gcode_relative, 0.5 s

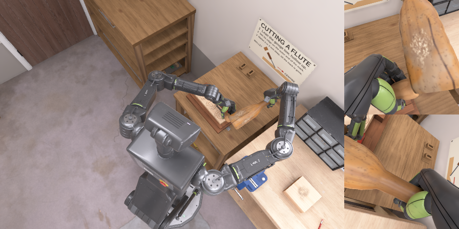R 616 -251 1051, -13 -33 -94, 50 80 -35, 0, tips 14 49 119, 21 44 123, 4 42 123, -12 47 122, -27 48 108. L 469 -99 982, -33 -38 -87, -92 35 19, 30, tips -1 -20 122, 20 -63 124, 5 -67 125, -12 -69 122, -27 -63 109. Base. Camera -173 -203 2278, 33 26 -91, 59 -81 -2

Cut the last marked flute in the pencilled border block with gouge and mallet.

T1 G91 G1 X-21.7 Y-53.0 Z34.2 A-0.5 B4.9 C8.8 S0.0
T1 M100 (index) 0.0 -0.1 -0.1
T2 G91 G1 X-0.3 Y-1.0 Z-0.1 A0.0 B0.0 C0.0 S16.6
T2 M100 (thumb) 1.8 -0.2 0.3
M100 (base) -0.3 -0.3 -0.1
